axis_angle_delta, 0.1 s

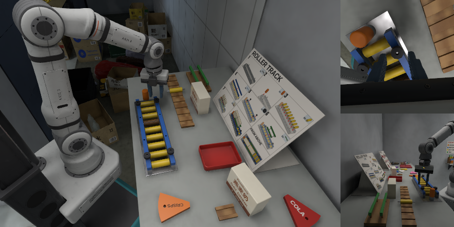R 424 -116 94, 1 0 -100, 41 -91 1, 38. Base. Camera -152 -588 683, 60 41 -69, 56 -83 -1

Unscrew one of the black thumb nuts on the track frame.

position: -0.1 -0.1 -0.9
base: 0.0 0.0 0.0
